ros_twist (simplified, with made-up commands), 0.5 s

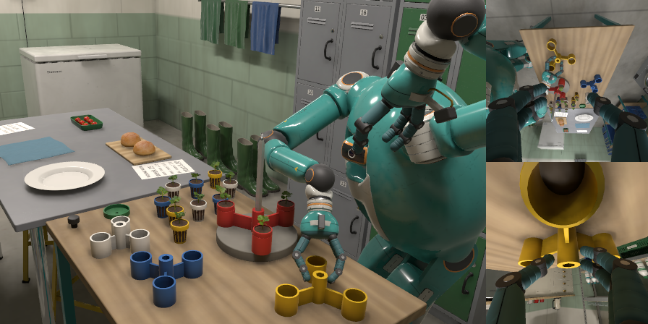R 312 291 63, 12 63 -76, -98 19 1, 38, tips 0 -28 145, 12 27 146, -12 28 146. L 298 464 441, 18 -40 -90, 91 42 0, 61, tips 0 40 146, 12 -38 147, -12 -39 147. Base. Camera 616 1172 675, -13 -93 -35, -99 12 3

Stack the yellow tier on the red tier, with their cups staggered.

right_twist: {linear: {x: 0.000, y: 0.000, z: 0.000}, angular: {x: 0.00, y: 0.00, z: 0.00}}
right_gripper: {position: 0.011}
right_thumb: {thumb_x: 0.000, thumb_y: 0.026, thumb_z: -0.007}
right_index: {index_x: 0.000, index_y: -0.018, index_z: -0.004}
right_middle: {middle_x: 0.000, middle_y: -0.020, middle_z: -0.004}
left_twist: {linear: {x: 0.000, y: 0.000, z: 0.000}, angular: {x: 0.00, y: 0.00, z: 0.00}}
left_gripper: {position: 0.062}
left_thumb: {thumb_x: 0.000, thumb_y: 0.000, thumb_z: 0.000}
left_index: {index_x: 0.000, index_y: 0.000, index_z: 0.000}
left_middle: {middle_x: 0.000, middle_y: 0.000, middle_z: 0.000}
cmd_vel: {linear: {x: 0.000, y: 0.000}, angular: {z: 0.000}}
